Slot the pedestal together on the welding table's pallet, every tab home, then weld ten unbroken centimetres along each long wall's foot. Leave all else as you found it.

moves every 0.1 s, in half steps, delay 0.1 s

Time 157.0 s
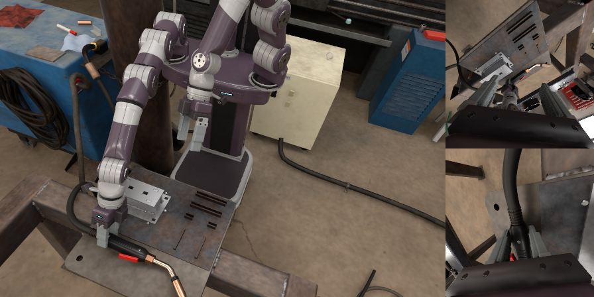C547 R431710344485590460528543586040e450629429 L485655391482583448546460420085e528553454

hold
R500500506
R502482510
R507468518
R511450526
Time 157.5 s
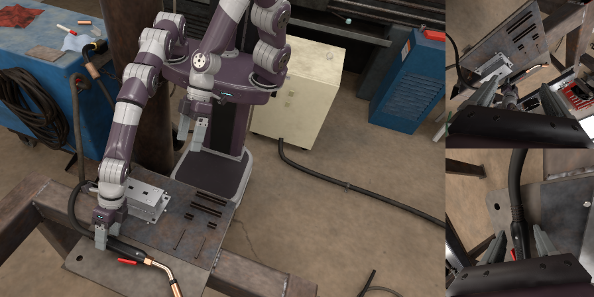C547 R431709344485590459527544586056e450628429 L485655391482583448546460420085e528553454

R511438530
R509430526
R507428520
R502426508
R498428496
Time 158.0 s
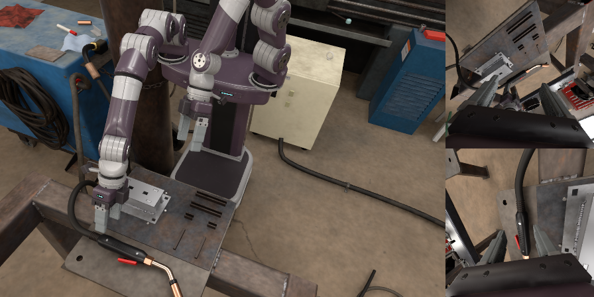C547 R433692350485590458527544586056e451607433 L485655391482583448546460420085e528553454

R496442492
R498460494
R500480498
R500492500
hold
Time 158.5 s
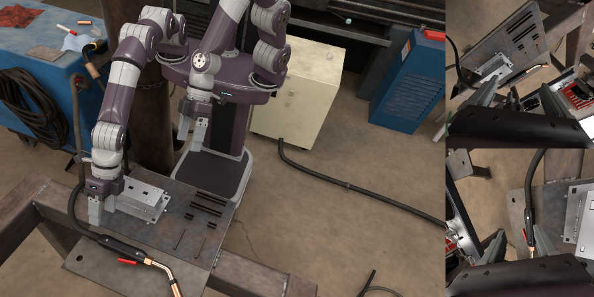C547 R433682348485590459527543586056e451601434 L485655391482583448546460420085e528553454

hold
hold
hold
hold
hold
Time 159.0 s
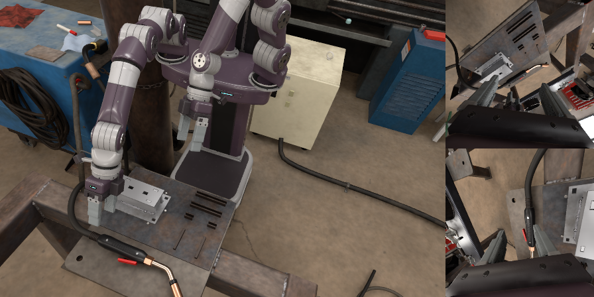C547 R432682348485590459527543586056e451601434 L485655391482583448546460420085e528553454

hold
hold
hold
hold
hold
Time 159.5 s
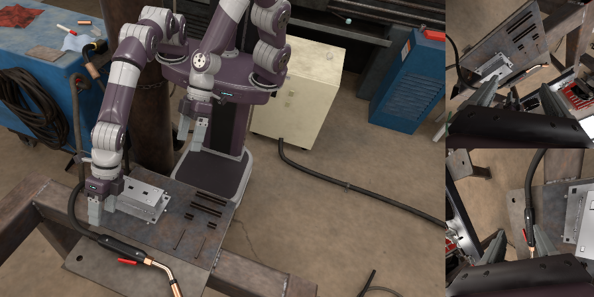C547 R432682348485590459527543586056e451601434 L485655391482583448546460420085e528553454

hold
hold
hold
hold
hold
